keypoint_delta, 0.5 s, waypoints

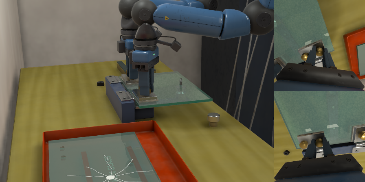R -25 365 1376, 0 100 0, 24 0 -97, 25. L 18 365 1191, 0 100 0, -36 0 -93, 25. Base. Camera 454, -1 30 96, 100 3 0

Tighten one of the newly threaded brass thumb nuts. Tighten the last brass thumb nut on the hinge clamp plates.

R501499500536501479465501522 L500499500485501537517501460 B500500500
